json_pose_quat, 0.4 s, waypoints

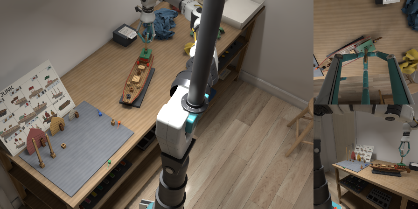R 505 -678 224, 1 1 -100, -71 -70 -2, 7, tips 0 -11 199, 9 4 199, -8 4 199. Base. Camera -233 734 1524, 27 -59 -76, -89 -46 5
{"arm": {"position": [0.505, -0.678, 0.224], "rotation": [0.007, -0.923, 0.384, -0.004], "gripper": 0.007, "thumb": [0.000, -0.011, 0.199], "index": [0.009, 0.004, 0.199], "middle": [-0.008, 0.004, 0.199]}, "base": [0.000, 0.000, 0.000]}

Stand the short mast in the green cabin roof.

{"arm": {"position": [0.506, -0.678, 0.214], "gripper": 0.000, "thumb": [0.000, -0.006, 0.197], "index": [0.003, 0.001, 0.196], "middle": [-0.002, 0.000, 0.196]}}
